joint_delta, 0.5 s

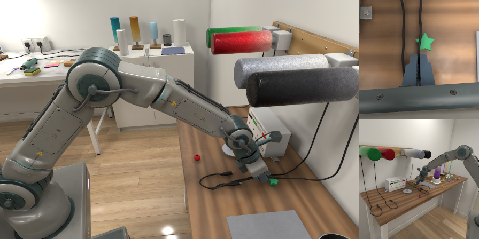R joints 16 38 4 89 -2 23 -1, 720 -151 815, 49 -9 -86, -19 -98 0, 3. Torso joints 359. Camera 334 -501 1344, 27 79 -55, 94 -34 -3

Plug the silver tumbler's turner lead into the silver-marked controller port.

R524455512531507478485497
